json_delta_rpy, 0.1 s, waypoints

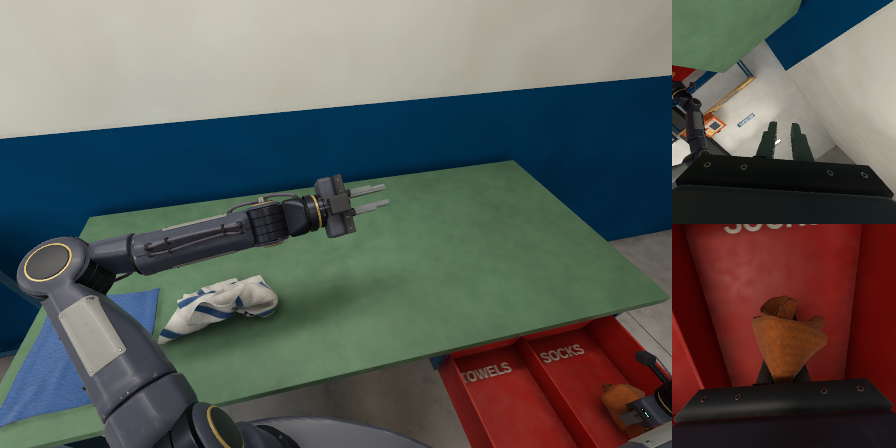R 332 -649 682, 0 0 -100, 38 -93 0, 17. L 511 3 1125, 49 -87 1, 65 37 66, 20. Base. Camera 53 12 1501, 69 12 -71, 17 -99 0

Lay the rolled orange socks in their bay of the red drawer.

{"right": {"position": {"x": -1.3, "y": -0.8, "z": -15.0}, "rotation": {"roll": 0.0, "pitch": 0.0, "yaw": -0.1}, "grip": 0.14}, "left": {"position": {"x": 0.0, "y": 0.1, "z": 0.0}, "rotation": {"roll": 0.0, "pitch": 0.3, "yaw": -0.1}}, "base": {"forward": 0.7, "left": -0.3, "turn_left": 0.0}}
